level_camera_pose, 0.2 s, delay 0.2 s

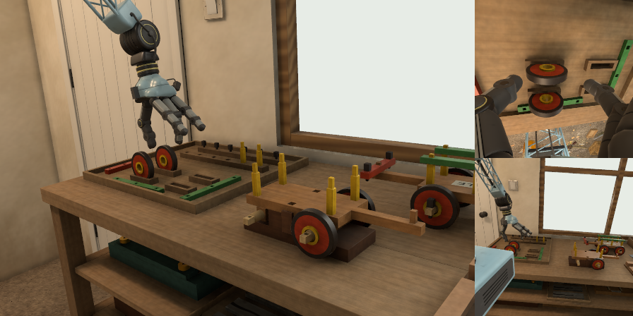R -218 251 1188, 16 98 -14, 73 -21 -65, 98, tips 0 -62 176, 30 125 157, 0 59 178, -30 125 157. Camera 1181, -2 26 97, 100 6 0
R445563547516598486573479435098t500500500i500500500m500500500r500500500

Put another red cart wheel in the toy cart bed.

R445565547516598486573479435098
